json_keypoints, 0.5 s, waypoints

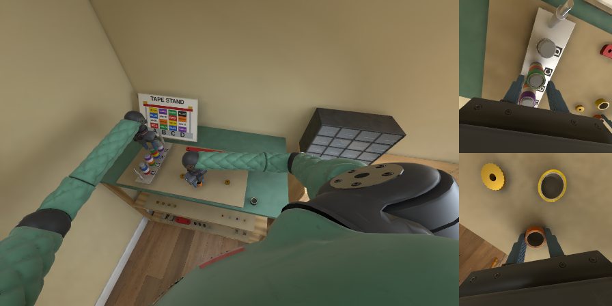R 589 -104 847, -1 0 -100, 29 -96 0, 37. L 893 60 936, 0 0 -100, -56 -83 0, 46. Base. Camera 133 -41 1618, 56 -32 -77, -50 -87 0
{"right": {"points": [589.5, -103.4, 967.2, 580.5, -76.3, 847.3, 597.2, -130.8, 847.2]}, "left": {"points": [892.7, 60.0, 1056.2, 874.2, 32.6, 936.2, 911.5, 87.2, 936.2]}, "base": [0.0, 0.0, 0.000]}

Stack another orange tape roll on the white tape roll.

{"right": {"points": [628.0, -88.1, 1010.3, 621.2, -65.0, 890.2, 635.2, -112.1, 890.4]}, "left": {"points": [815.3, 128.9, 1093.7, 798.5, 100.7, 973.6, 832.6, 157.3, 973.7]}, "base": [0.0, -0.1, 0.000]}
